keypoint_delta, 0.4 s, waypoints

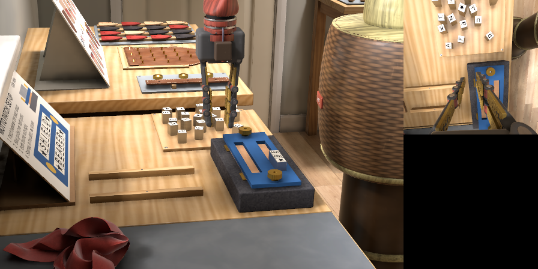R 42 461 1302, 1 100 0, 99 -1 14, 28. Camera 555, 1 36 93, 100 -1 0

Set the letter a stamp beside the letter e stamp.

R427511579498500503498500501
